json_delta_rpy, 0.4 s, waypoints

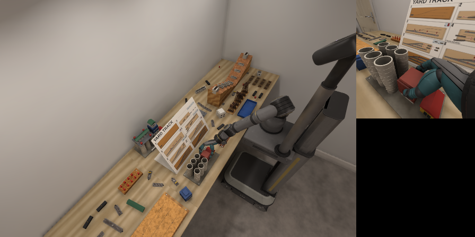R 310 434 69, -18 64 -75, 97 24 -3, 52, tips 13 10 105, 18 77 107, 3 72 106. Base. Camera 51 940 1091, 44 -48 -76, -80 -60 -8

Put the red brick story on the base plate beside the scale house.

{"arm": {"position": {"x": 0.5, "y": 0.3, "z": -3.6}, "rotation": {"roll": 0.5, "pitch": -0.4, "yaw": 0.5}, "grip": 0.46, "thumb": {"thumb_x": -0.9, "thumb_y": 8.2, "thumb_z": -0.7}, "index": {"index_x": 0.1, "index_y": 0.6, "index_z": 0.1}, "middle": {"middle_x": 0.2, "middle_y": -8.8, "middle_z": -1.2}}, "base": {"forward": -0.1, "left": 0.0, "turn_left": 0.0}}
